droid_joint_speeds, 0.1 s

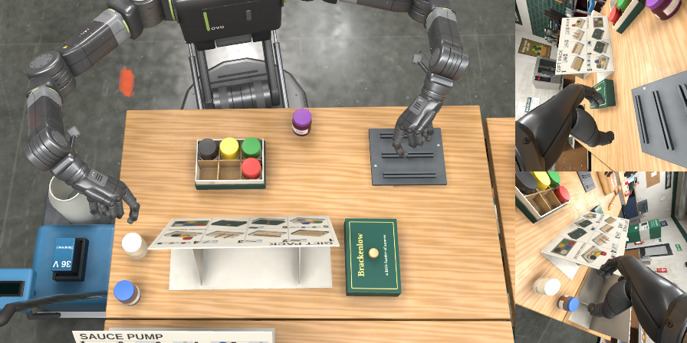R joints 113 50 -75 62 109 -77 -73, 648 -338 254, 49 -10 -87, 20 98 0, 60, tips 15 9 124, 24 84 126, 6 84 126, -10 40 66, -22 39 59. L joints 84 71 -48 90 100 -73 -63, 560 399 170, 46 16 -87, -34 94 -1, 60, tips 15 -9 124, 24 -84 126, 6 -84 125, -10 -40 66, -21 -39 59. Torso joints 184. Base. Camera 1119 -21 1530, -38 1 -93, 16 99 -5

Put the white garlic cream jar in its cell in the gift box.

[-0.51, 0.21, 0.05, 0.36, -0.07, 0.42, -0.06, 0.37, 0.000, 0.000, 0.000, 0.000, 0.000, 0.000, 0.000, 0.000, 0.000, 0.000, 0.000, 0.000, 0.000, 0.000, 0.000, 0.00, 0.00, 0.00, -0.01, 0.00, 0.00, 0.00, 0.38, 0.000, 0.000, 0.000, 0.000, 0.000, 0.000, 0.000, 0.000, 0.000, 0.000, 0.000, 0.000, 0.000, 0.000, 0.000, 0.000, 0.000, 0.000, 0.00]
